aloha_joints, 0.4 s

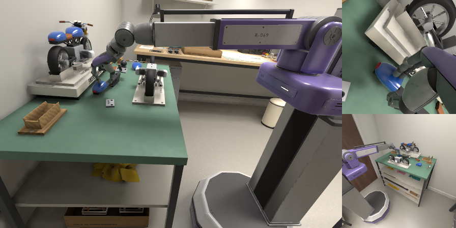R joints 3 84 183 -23 -50 11, 810 -96 932, -6 -27 -96, 98 -18 -1, 34, tips 15 25 122, 24 70 122, 9 77 126, -9 31 78, -19 33 71. Torso joints 702. Base. Camera 603 656 1201, -11 -87 -48, -99 7 11
[0.055, 1.462, 0.183, -0.398, -0.869, 0.199, 0.36, 0.015, 0.025, 0.122, 0.024, 0.070, 0.122, 0.009, 0.077, 0.126, -0.009, 0.031, 0.078, -0.019, 0.033, 0.071, 0.702, 0.000, 0.000, 0.000]

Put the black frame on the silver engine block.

[0.118, 1.508, 0.178, -0.219, -0.884, 0.102, 0.35, 0.015, 0.023, 0.122, 0.024, 0.072, 0.122, 0.007, 0.073, 0.122, -0.008, 0.031, 0.078, -0.018, 0.033, 0.071, 0.703, 0.000, 0.000, 0.000]
